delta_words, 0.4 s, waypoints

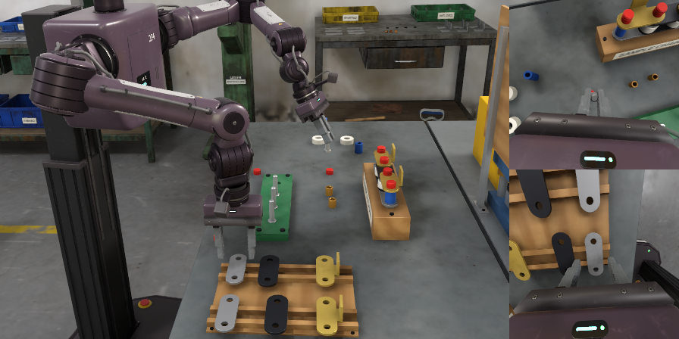R -62 623 974, 0 100 0, -100 0 9, 51. L 180 572 1455, 43 88 -19, -41 0 -91, 11. Base. Camera 684, -2 41 91, 100 4 0

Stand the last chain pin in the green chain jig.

R right 0 L left 136 down 4 near 81 cw 11 close 11 B500500500
